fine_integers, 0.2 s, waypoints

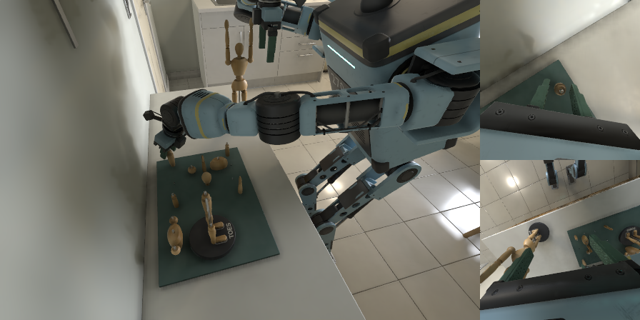R 349 -111 371, 0 0 -100, 0 100 0, 110. L 700 -14 79, 33 -25 -91, -61 -79 -1, 39. Base. Camera 530 634 629, -9 -72 -69, -99 13 0
34881,-11066,37118,2,31415,-3,11000,70040,-1367,7913,27932,-9530,6052,3929,0,0,0

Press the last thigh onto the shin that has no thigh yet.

34865,-11057,37135,3,31412,-3,11000,70015,-1333,5835,27909,-9511,6011,3929,-4,8,0
